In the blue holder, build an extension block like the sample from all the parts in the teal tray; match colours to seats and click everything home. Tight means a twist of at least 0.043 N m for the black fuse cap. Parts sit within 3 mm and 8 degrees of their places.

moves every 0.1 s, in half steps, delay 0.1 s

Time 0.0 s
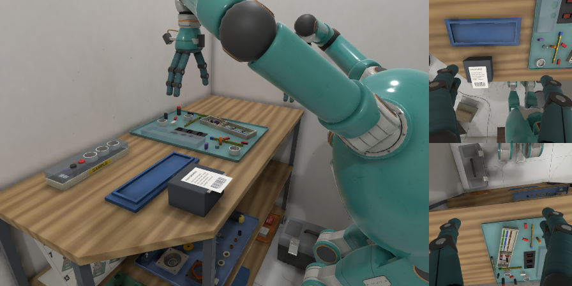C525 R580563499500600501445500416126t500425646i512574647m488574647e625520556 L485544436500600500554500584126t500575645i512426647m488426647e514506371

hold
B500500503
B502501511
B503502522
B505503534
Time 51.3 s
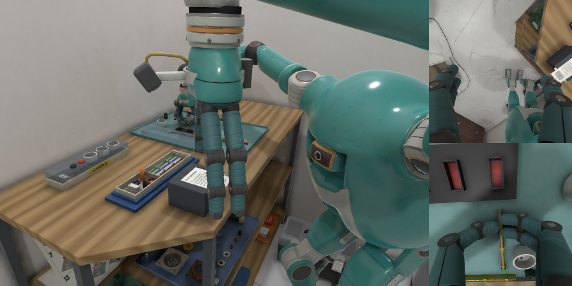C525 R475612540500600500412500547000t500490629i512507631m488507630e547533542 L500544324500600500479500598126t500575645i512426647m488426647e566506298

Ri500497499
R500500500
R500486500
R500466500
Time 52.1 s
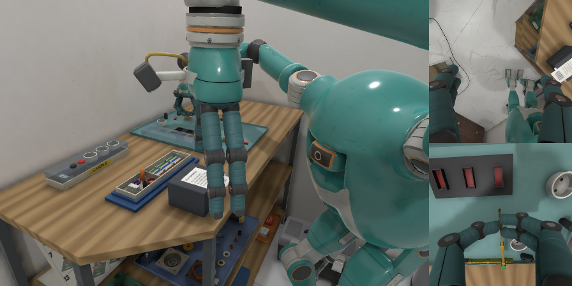C525 R475599538500600499411500546000t500490630i512507631m488507631e548532542 L500544324500600500479500598126t500575645i512426647m488426647e566506298

R493482431500448500500t500506496i500495497m500495497
R493492438501436498500
R493496443499432497500t500507496i500494497m500494497
R495498444498432499500
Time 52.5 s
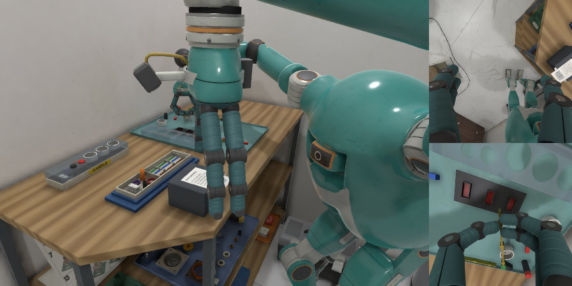C525 R474595525500600500400500506000t500490630i512507631m488507631e546532541 L500544324500600500479500598126t500575645i512426647m488426647e566506298

R495498444498432499500t500508495m500493496
R494498445498430499500
R493498443498430499500t500510494i500493496m500492495e476496485
R495498444499432497500
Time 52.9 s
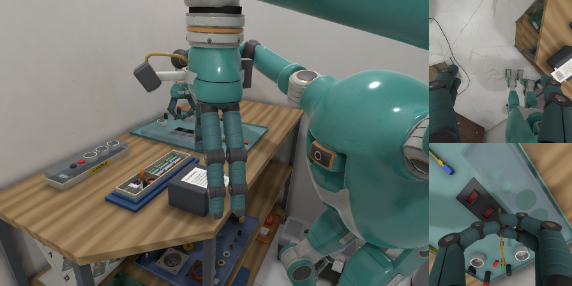C525 R473595513501600499410501456000t500490630i512507631m488507631e542532539 L500544324500600500479500598126t500575645i512426647m488426647e566506298

R493496443500432500500t500511493i500492495
R496500446501432498500
R495498444501432498500t500511492i500491495m500491494
R495498444498432499500
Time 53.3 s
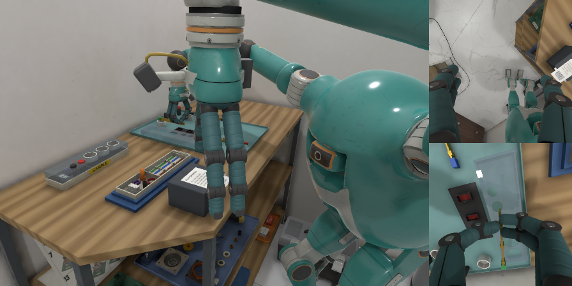C525 R471594500502600501444502417000t500491630i512507631m488507631e536532536 L500544324500600500479500598126t500575645i512426647m488426647e566506298

R495500444498430499500
R495500444500430500500t500512491m500490493
R495500444500432500500e470496476
R494500445501432498500
